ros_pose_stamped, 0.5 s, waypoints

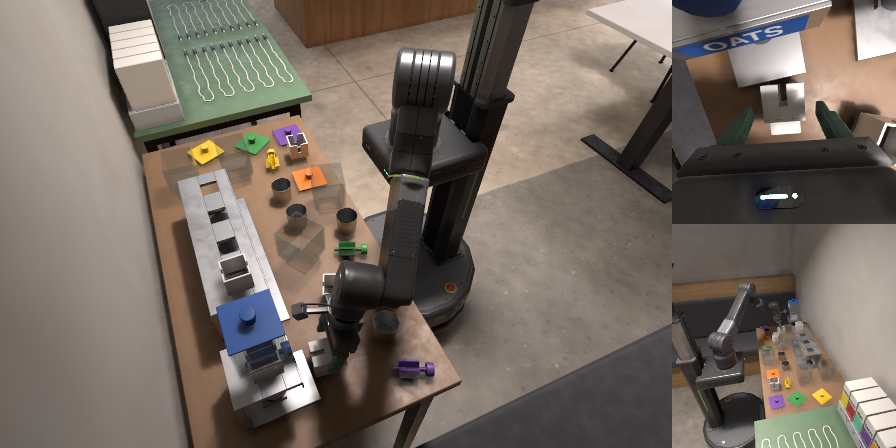R 532 490 73, 25 -3 -97, -13 -99 0, 83. Base. Camera 652 853 912, -24 -61 -76, -92 39 -1
pose: {position: {x: 0.5321, y: 0.4898, z: 0.0725}, orientation: {x: 0.990, y: -0.064, z: 0.129, w: 0.008}}
gripper: {position: 0.0825}
base: {forward: 0.0000, left: 0.0000, turn_left: 0.000}

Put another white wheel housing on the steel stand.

pose: {position: {x: 0.5437, y: 0.4885, z: 0.0209}, orientation: {x: 0.990, y: -0.064, z: 0.129, w: 0.008}}
base: {forward: -0.0001, left: 0.0002, turn_left: 0.000}
